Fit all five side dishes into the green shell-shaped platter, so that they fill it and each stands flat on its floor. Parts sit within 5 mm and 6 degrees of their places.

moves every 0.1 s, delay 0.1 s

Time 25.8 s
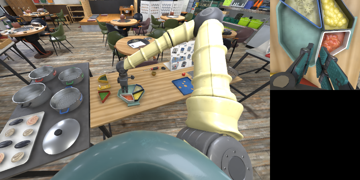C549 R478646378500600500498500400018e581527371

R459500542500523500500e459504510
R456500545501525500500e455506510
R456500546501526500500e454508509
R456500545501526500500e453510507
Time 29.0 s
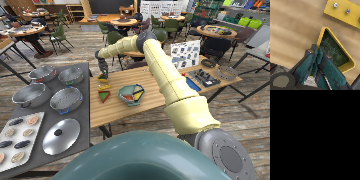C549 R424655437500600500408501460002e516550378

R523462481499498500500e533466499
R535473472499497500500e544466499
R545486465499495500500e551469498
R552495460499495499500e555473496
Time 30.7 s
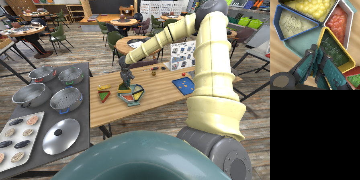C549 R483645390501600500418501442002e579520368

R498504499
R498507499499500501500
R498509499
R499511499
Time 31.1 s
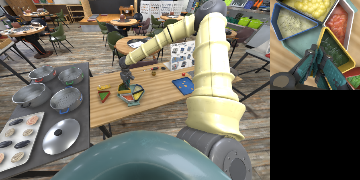C549 R483647390500600499419500442002e578521369

R500512499
R500512500
R500512500e498508504
R500511500e499508504
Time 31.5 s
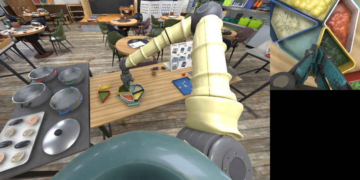C549 R482652390500600499419499442002e577523370

R500510500
R500507499
R500504499
R500501500
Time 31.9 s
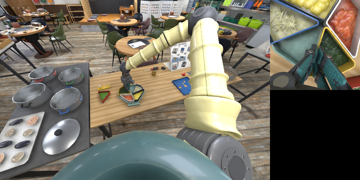C549 R482657390500600499419499442002e576526372

hold
hold
R499501500500500500512
hold
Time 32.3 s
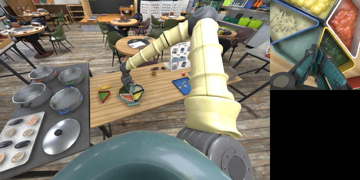C549 R483657390499600500419499442002e576526372

hold
R500500500
R500495500
R500487500
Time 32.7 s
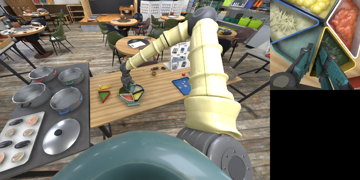C549 R482658390499600499419499442018e575526372

R496478499500498500500e505491495
R491473498500495500500e502490495
R480477498500489499500e490492499
R465487497500482499500e474498505
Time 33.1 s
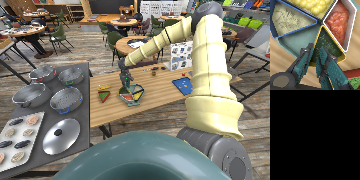C549 R478647390499600500424500435018e575522370

R452496496500475500500e461505509
R444500496500470500500e454508510
R440502494500468500500e450513511
R438504494501467501500e449518510
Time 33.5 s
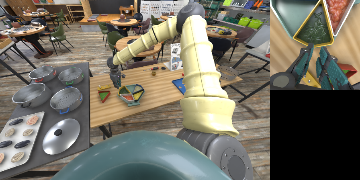C549 R455646388501600499458500409018e556525374

R441506495501468501500e451518507
R446508496500471501500e454519505
R457508496500477501500e463516503
R471506497501484501500e474511501
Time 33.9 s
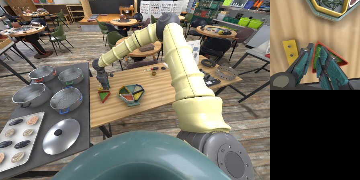C549 R434649387501600499496499400018e540531377

R483503499501491501500e487508501
Re496504501
hold
R501500500500500500500
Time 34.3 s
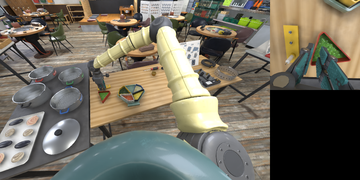C549 R428650386500600500508500400018e532535377

hold
hold
R500503500
R501507500
R501512500
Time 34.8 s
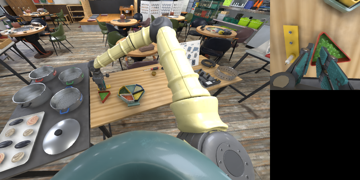C549 R428651386500600500508500400018e532535377

R500514500
R500515500
R500515499
R500512499e498508502
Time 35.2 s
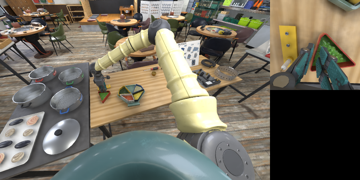C549 R428657386500600500508500400018e531538378

R500508500501500500482e498506501
R500504500
hold
hold
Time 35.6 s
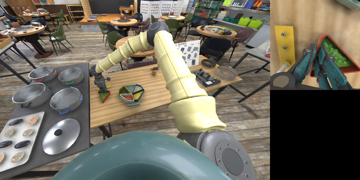C549 R428660386500600501508501400002e530540378

R500498500
R500489500
R501478500
R506464501500499500500e515483497
